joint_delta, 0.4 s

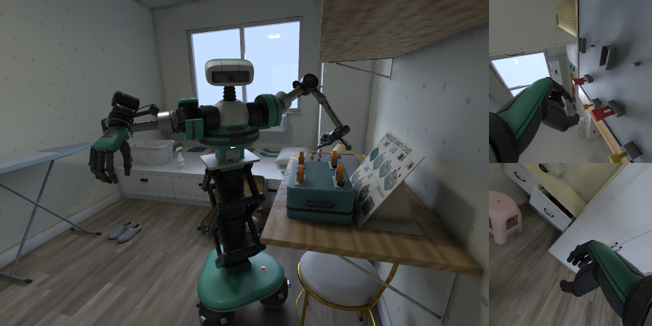R joints 133 98 -107 115 -114 86 -131, 423 -490 1116, 1 1 -100, 82 -57 0, 42, tips 15 18 125, 21 75 125, 4 76 125, -12 76 122, -28 78 109. L joints 20 123 -74 103 92 -91 90, -16 610 958, -66 -48 -58, 57 -82 2, 15, tips 15 -26 124, 15 -68 126, 6 -43 74, -10 -41 66, -22 -39 59. Torso joints 288. Base. Camera 1138 -413 1336, -88 38 -30, 41 91 -4

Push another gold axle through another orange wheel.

R500499500500500500501501t500500499i500500500m500500500r500500500l500500500 L497513474528502515526501t500500500i500500500m500500500r500500499l500499500 B500500500
